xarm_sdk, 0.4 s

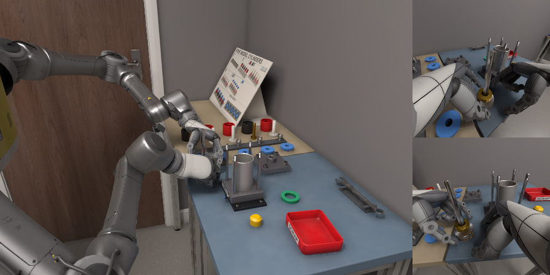R 605 12 24, 21 58 -79, 94 -33 1, 40, tips 12 12 134, 16 89 135, 7 47 80, -11 44 71. L 625 59 35, -20 -58 -79, -94 33 0, 40, tips 12 -12 134, 16 -90 135, 6 -47 80, -11 -43 71. Base. Camera 444 -740 500, 21 89 -42, 97 -24 -2
right.set_servo_cartesian([605.5, 11.7, 23.8, 179.5, -38.1, 71.0])
right.set_gripper_position(331)
right.move_thumb(12.2, 11.6, 133.8)
right.move_index(15.8, 89.3, 135.5)
right.move_middle(6.6, 47.0, 79.9)
right.move_ring(-10.5, 43.7, 71.1)
left.set_servo_cartesian([624.8, 59.4, 34.8, -179.7, -38.2, -109.6])
left.set_gripper_position(325)
left.move_thumb(12.3, -12.5, 134.2)
left.move_index(16.5, -89.8, 135.4)
left.move_middle(6.5, -46.9, 79.7)
left.move_ring(-10.6, -43.2, 71.3)
base.move(0.0, 0.0, 0.0)

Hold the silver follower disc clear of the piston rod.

right.set_servo_cartesian([605.6, 11.7, 23.7, 179.5, -38.1, 71.0])
right.set_gripper_position(330)
right.move_thumb(12.4, 11.9, 133.8)
right.move_index(15.8, 89.5, 135.5)
right.move_middle(6.6, 47.1, 79.1)
right.move_ring(-10.6, 43.7, 71.2)
left.set_servo_cartesian([623.6, 58.7, 34.4, -179.7, -38.2, -109.5])
left.set_gripper_position(257)
left.move_thumb(13.7, -16.9, 134.1)
left.move_index(16.5, -83.0, 135.4)
left.move_middle(6.2, -47.0, 79.4)
left.move_ring(-10.6, -43.2, 71.4)
